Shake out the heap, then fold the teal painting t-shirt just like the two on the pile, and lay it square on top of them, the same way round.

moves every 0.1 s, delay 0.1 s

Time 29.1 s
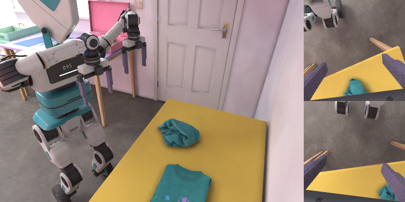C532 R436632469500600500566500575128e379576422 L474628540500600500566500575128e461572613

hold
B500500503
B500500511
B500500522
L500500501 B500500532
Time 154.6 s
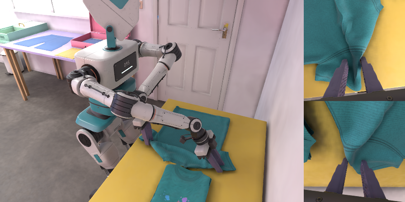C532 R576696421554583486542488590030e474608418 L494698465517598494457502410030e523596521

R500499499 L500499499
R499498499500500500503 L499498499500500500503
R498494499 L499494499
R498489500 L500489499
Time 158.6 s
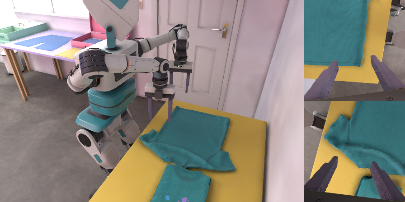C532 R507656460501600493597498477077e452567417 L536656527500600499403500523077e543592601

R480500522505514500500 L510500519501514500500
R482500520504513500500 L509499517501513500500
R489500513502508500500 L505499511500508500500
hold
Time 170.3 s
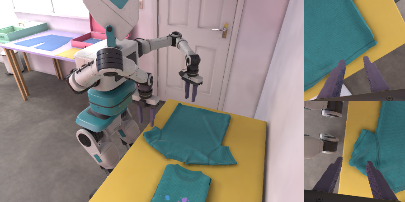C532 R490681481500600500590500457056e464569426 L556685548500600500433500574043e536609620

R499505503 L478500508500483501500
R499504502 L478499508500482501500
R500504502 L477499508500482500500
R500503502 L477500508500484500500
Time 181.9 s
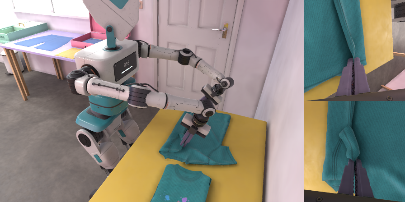C532 R537695457469594515585534460004e486610436 L565696541444579526429438534003e548622572

R501502499 L502500499
R501501499500500500510 L502500499500500500510
R501500500500500500503 L501500500500500500505
R501500500500500500506 L500500500500500500507
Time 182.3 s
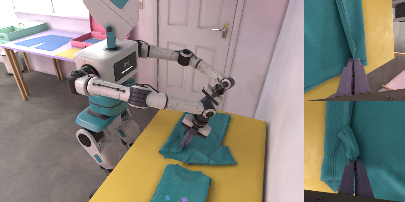C532 R537696456469594515585534460004e487611437 L566696541444579526429438534013e548622570

hold
L500499500
R500500500500500500493 L500498500
R501500500500500500508 L500498500500500500513
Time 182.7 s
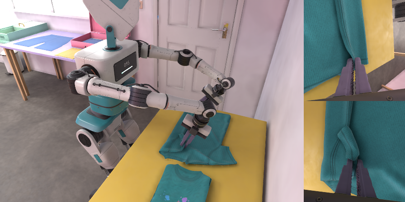C532 R537696456469594515585534460010e487611438 L566695541444579526429438534009e548622570

R501499499
R501499499500500499509 L500499500
R503500499499500498500 L501498499499500498500
R505500498498500496500 L502499498498500496500
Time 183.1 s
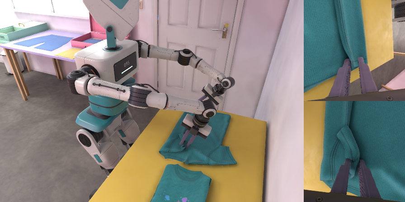C532 R538695456470594515585533460019e487611437 L566695541445579526429439534018e548622570

R508499497497500495500 L504500499498500496500
R510499496497500495503 L505500498498500496504
R512500497498500495500 L506499497498500496500
R513499496498500495500 L507499497498500496505
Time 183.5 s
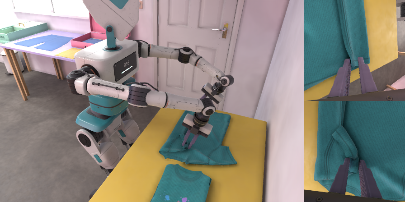C532 R542695455477597511588525459022e486609436 L568695540450584523424445536018e549619574

R512499496498500495500 L507499497498500496500
R511499496498500495500 L507499496498500496500
R509498496497500495500 L507498496498500496500
R507497497497500495506 L507497497498500495505
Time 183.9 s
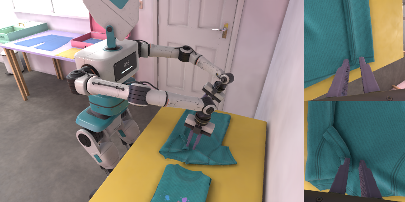C532 R547695453484598508589518458022e486608437 L571694538455587521422450537023e549618575

R505494498497500495500 L507495497496500493500
R503491498497500494510 L507492496495500491504e501487519
R502485498497500494500e491479490 L507487495495500490500e501483521
R502479498498500494504e491475492 L507482495495500490504
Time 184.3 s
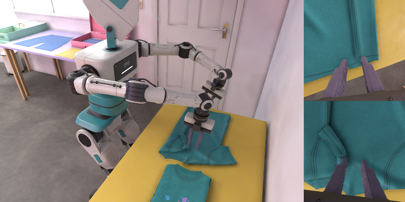C532 R549692452493600503590508457032e485603434 L574691537466593516416462540032e549614581

R502473497498500494500e490474492 L507477496495500490500
R502470497497500494504e489476492 L507475496495500490504
R501467497497500494500 L507473495495500491500
R501468498497500495500 L506473495496500491500
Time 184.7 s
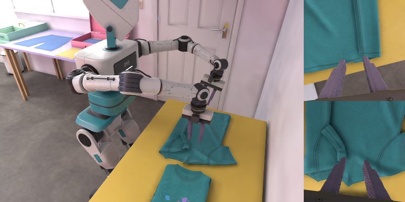C532 R550679451502600499590498457040e480592430 L577681535481598509412479542040e548607590

R501480498498500497500 L504483496497500494500
hold
hold
hold
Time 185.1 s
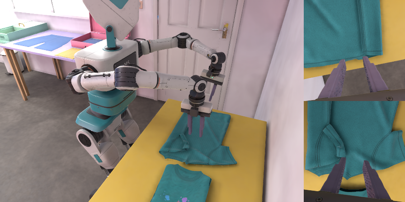C532 R550672450506600497590493457040e477586429 L579675534488599506410487543040e547603594

R489505508500494501493
R479511515501488501486
R477512517501487501500
R478512516500487502483
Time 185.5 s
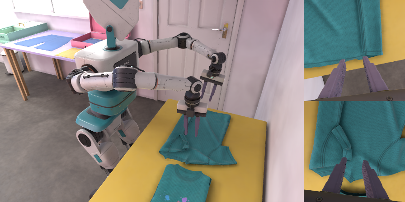C532 R544675454506600498595494468027e475586427 L578675534488599506410487543040e547603594

R480513514500486503500
R482514513501486503493
R484514511501487502500
R487513509500487502495
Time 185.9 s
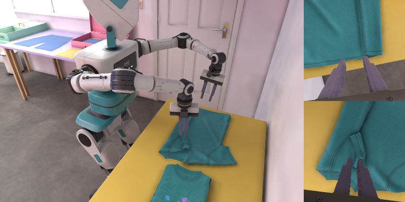C532 R536681460503600499599497489013e474586424 L578675534488599506411487543040e547603594

R489514507500486502500e502505500
R492515505501487502500e502506500
R495516502501492501500
R497516501 L500499500
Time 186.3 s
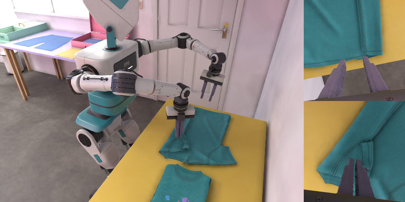C532 R531688463500600500600500508005e475589424 L578675534488599506411487543040e547604594

R498517501
R498518502
R499515501
R500510500
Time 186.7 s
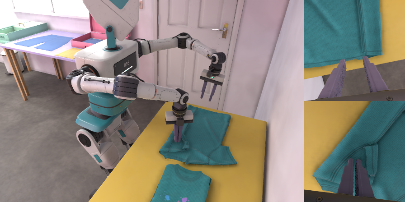C532 R530695464500600500600500509005e476593424 L578675534488599506411487543040e547604594

R502504500
R504501502
R507500504
R510501505
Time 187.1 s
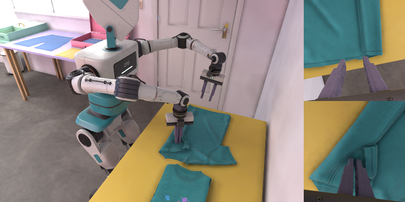C532 R532697464500600500600500509005e477595425 L578675534488599506411487543040e547604594

R512501505
R513500505
R513500505
R512500506
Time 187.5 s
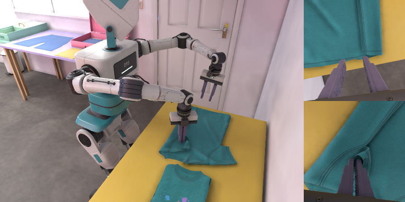C532 R537697466500600500600500508005e480597428 L578675534488599506411487543040e547604594

R512500506
R513500506
R513500505
R513501506
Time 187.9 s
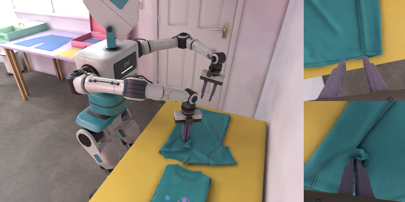C532 R543697469500600500600500509005e484600434 L578675534488599506411487543040e547604594

R513501505
R512500505
R511500504
R510499503500501500507
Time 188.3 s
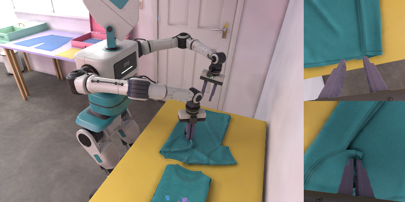C532 R548697471500600500600500509005e486602437 L578675534488599506411487543040e547604594

R508496502500504500500
R507492501500507500513
R507485501500508500500
R507479501500508499509
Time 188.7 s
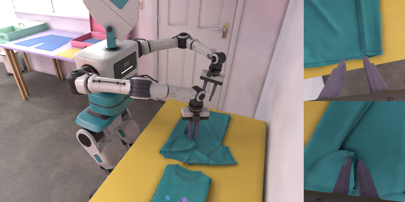C532 R551695472499600500600501501018e488603441 L578675534488599506411487543040e547604594

R505472500499509499500
R504468500500509500506
R504465500500508500500e499481505
R504466499500507500500e499481506
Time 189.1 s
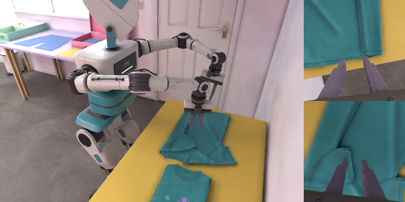C532 R554682472500600500599500488031e487597442 L578675534488599506411487543040e547604594

R502478499500505500500
hold
hold
hold
B501500500
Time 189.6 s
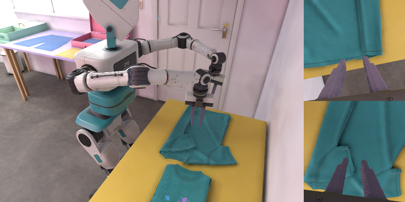C532 R554674472500600500598500482031e486592443 L578675534488599506411487543040e547603594

B510500500
B524500500
B536500500
R502502499 B539500500
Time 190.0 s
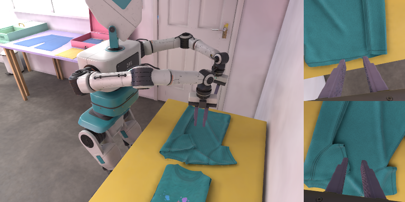C532 R560674469501600500598499482031e491592441 L584675531488599505410487543040e551603592

B531500500
B515500500
hold
hold
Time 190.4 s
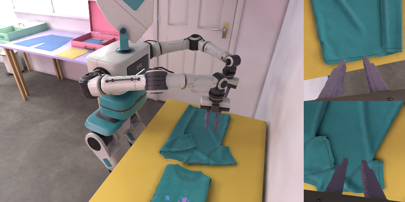C532 R571675464500600500598500482031e502592435 L595675525487599506411486543040e563603585

hold
hold
hold
hold
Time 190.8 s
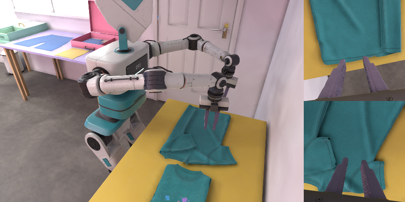C532 R570675464500600500598500482031e502592435 L594675526488599506411486543040e562603586

R504503494502504499500 L503503499
R508506488505508497500 L507506497500500499500
R510507485506509497500 L508507496
R510507486506508497500 L508507497499500499500
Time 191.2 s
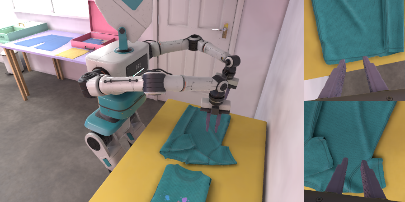C532 R572676461503600505597498474031e501593433 L596677525489599506410487543040e563604585

R510507487505509497500 L508507497499500499500
R510506486505509497503 L509506497
R509506486506509497500 L508506496500500499500
R510506486506509496500 L508507497499500498500
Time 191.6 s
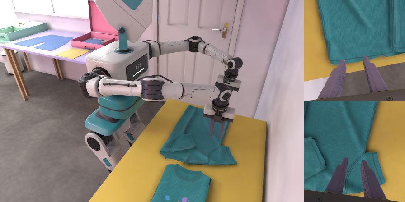C532 R577679455508599512592497462031e500597428 L599679524489599505410488543040e563605582

R510507486505509497500 L508507497
R510507486505509497500 L508507497500500499497
R510506486505509497500 L508507496500500499500
R510506485506509497500 L508506497499500499500
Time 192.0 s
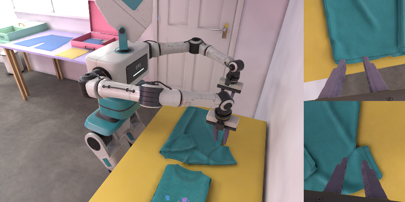C532 R581682449515597519586497449034e498601424 L603683522491600504410490543040e564607579

R510506485506508496500 L508506497499500499500
R510507486505508496500 L508507496
R510506486505509497500 L508507496500500498500
R510506486505509497500 L508506497
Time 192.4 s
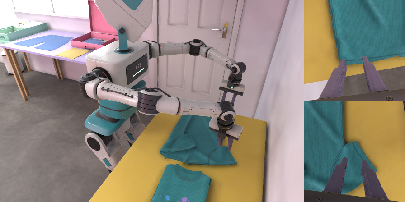C532 R585685442523594525578498438034e497606420 L607686521492600503410492543037e564609576

R510506485505509497500 L508506497499500499500
R510506485506509497500 L509507497499500499500
R510506485506509497500 L509507497
R511506485505509497503 L508506497500500498500
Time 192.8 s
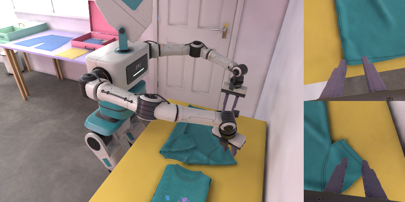C532 R590687436530591530569501427034e496611418 L610689519494600503410494543037e564610574

R511506485505509496500 L508506497
R509505487505508497500 L507507497499500499500
R506503491503505498500 L504504497
hold
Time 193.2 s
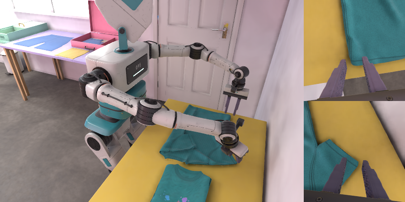C532 R594690429538587532559504419037e496616418 L613691518496600502410495543037e564612570

hold
R500500500
hold
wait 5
R500500501
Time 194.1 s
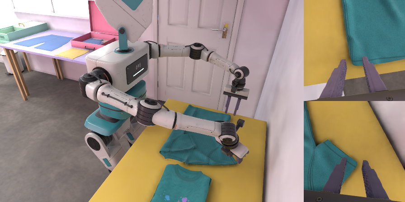C532 R595690430538587532559504419037e496616418 L614691518496600502410496543037e564612570

hold
hold
hold
R500504501 L500505501
R501509502 L501510501
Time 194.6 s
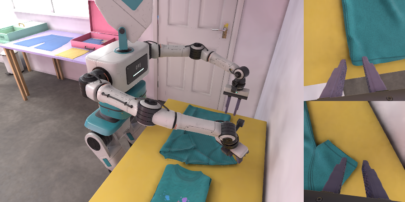C532 R595690430539587532559504419037e496617418 L614691518496600502410496543037e564613570

R501511502 L501511501
R501510502 L500509500
R501508501 L500508500
R501507501 L501508500
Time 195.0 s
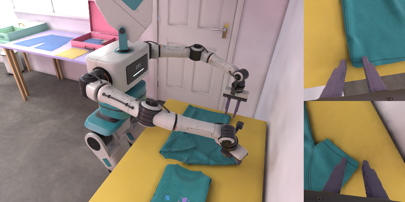C532 R595694431538587532559504419037e496619420 L614695518496600502410496543037e564614570

R501507501 L500507500
R500506501 L500506500
R500505500 L500505500
R500504499 L500504500
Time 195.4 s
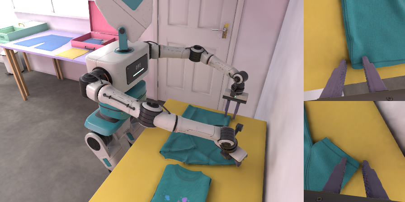C532 R595697431538587532559504419037e497621421 L614698518496600502410496543037e564616569

R500503500 L500503500
R500503500 L500503500
hold
hold
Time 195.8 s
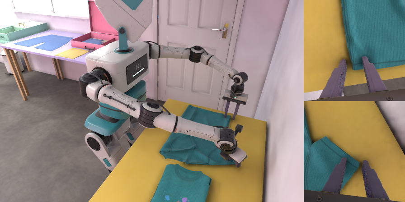C532 R595698431539586532559504419037e497622422 L614700518496600502410496543037e564617569

R499502501500500500495 L499501501500500500494
R499502502500500500489 L498501501500500500489
R498502502 L498501501
R498502503500500501484 L498501501500500500484
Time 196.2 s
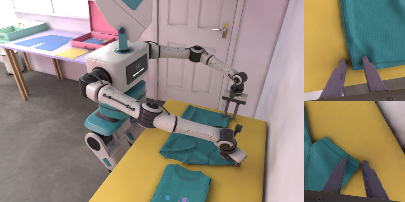C532 R595698431539586532559504419036e497622421 L613700519496600502410496543034e564617570

R498502502 L498501502
R499502502499500500495 L498502502500500500495
R498502503 L498502502
R498502502500500500495 L498502501500500500494
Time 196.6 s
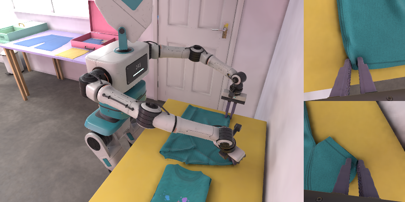C532 R594698432539586532559503419016e496621420 L612700519496600502410496543016e564616571

R498502502 L497502502
R498503502500500501497 L497502502500500500497
R498503502 L497502502
R498503502500500500495 L498502501500500501495
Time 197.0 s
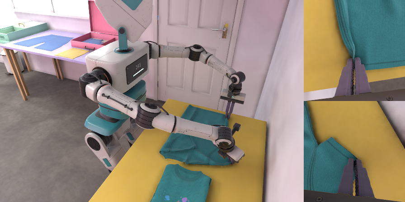C532 R594698433539586532558504419005e495620418 L611700520497600501410497543005e564616573

R498503503 L498502501
R498503503 L497502501
hold
L499502501
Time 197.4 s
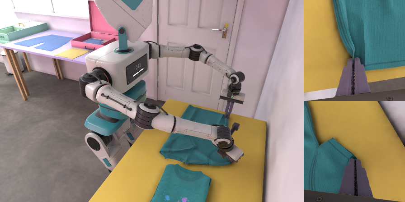C532 R593698434539586532558504419002e494620417 L610700520496600501410496543003e564616574

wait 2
R498499500499499501500 L500500501500500500500
R498495501498498500500 L499498501500500499500
R498492501498497499500 L499497501500500498500
R497490501498497499500 L499496500499500498500
